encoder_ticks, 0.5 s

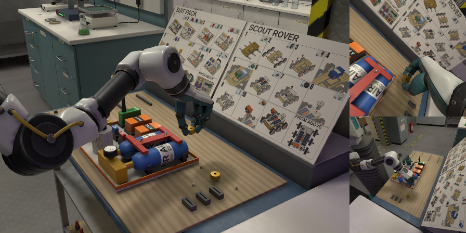R joints 19 34 88 19 -72 20, 521 -481 109, 0 -2 -100, 93 -37 0, 17, tips 15 29 124, 24 61 125, 6 60 125, -10 43 56, -22 42 51. Torso joints 445. Base. Camera -265 -833 535, 81 41 -42, 45 -89 0
2264,2432,3046,2268,1225,2277,17,15,29,124,24,61,125,6,60,125,-10,43,56,-22,42,51,445,0,0,2048

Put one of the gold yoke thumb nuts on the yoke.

2224,2515,3099,2594,1249,1899,2,16,44,119,23,53,123,6,52,122,-10,43,56,-21,42,51,445,0,0,2048
